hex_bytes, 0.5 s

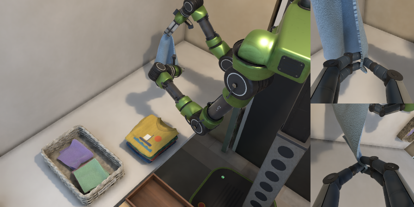R 74 874 1385, -60 79 -10, -23 -29 -93, 0, tips 0 -4 141, 12 4 143, -12 4 144. L 121 1032 1287, 15 50 85, 98 2 -18, 0, tips 0 8 143, 12 -9 145, -12 -7 144. Base. Camera 2050, 1 72 70, 100 -1 0

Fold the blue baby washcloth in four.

8497D58C484B7F8A74FFF8008008008008008008008008007797D36679666B0808FFF800800800800800800800800800800800800
